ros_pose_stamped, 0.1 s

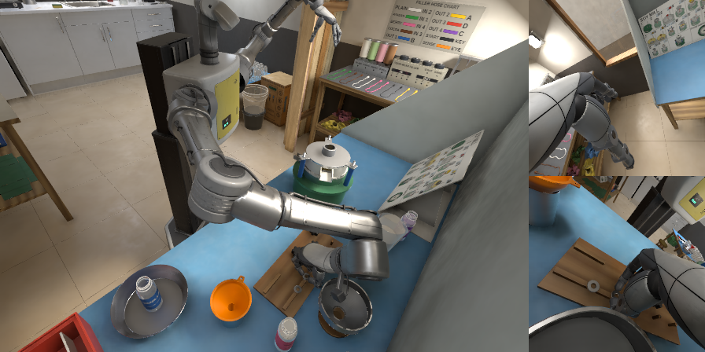R 551 -453 802, 0 0 -100, -88 48 0, 5, tips 17 35 123, 18 66 124, 7 47 73, -11 44 65. L 386 554 1196, 0 0 -100, -100 0 0, 104, tips 9 10 133, 25 -112 135, 7 -113 135, -11 -113 131. Base. Camera 502 -834 1464, -19 74 -65, 95 30 7
right_pose: {position: {x: 0.5514, y: -0.4527, z: 0.8020}, orientation: {x: -0.511, y: 0.860, z: 0.000, w: 0.000}}
right_gripper: {position: 0.0054}
right_thumb: {thumb_x: 0.0171, thumb_y: 0.0349, thumb_z: 0.1226}
right_index: {index_x: 0.0182, index_y: 0.0660, index_z: 0.1242}
right_middle: {middle_x: 0.0069, middle_y: 0.0470, middle_z: 0.0732}
right_ring: {ring_x: -0.0107, ring_y: 0.0444, ring_z: 0.0653}
left_pose: {position: {x: 0.3856, y: 0.5544, z: 1.1964}, orientation: {x: 0.707, y: -0.707, z: 0.000, w: 0.001}}
left_gripper: {position: 0.1037}
left_thumb: {thumb_x: 0.0088, thumb_y: 0.0099, thumb_z: 0.1331}
left_index: {index_x: 0.0249, index_y: -0.1124, index_z: 0.1349}
left_middle: {middle_x: 0.0065, middle_y: -0.1126, middle_z: 0.1353}
left_ring: {ring_x: -0.0113, ring_y: -0.1133, ring_z: 0.1313}
base: {forward: 0.0000, left: 0.0000, turn_left: 0.000}

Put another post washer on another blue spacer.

right_pose: {position: {x: 0.5515, y: -0.4528, z: 0.8073}, orientation: {x: -0.511, y: 0.860, z: 0.000, w: 0.001}}
right_gripper: {position: 0.0000}
right_thumb: {thumb_x: 0.0171, thumb_y: 0.0389, thumb_z: 0.1213}
right_index: {index_x: 0.0184, index_y: 0.0622, index_z: 0.1228}
right_middle: {middle_x: 0.0069, middle_y: 0.0471, middle_z: 0.0737}
right_ring: {ring_x: -0.0107, ring_y: 0.0445, ring_z: 0.0653}
left_pose: {position: {x: 0.3855, y: 0.5544, z: 1.1965}, orientation: {x: 0.707, y: -0.707, z: 0.000, w: 0.002}}
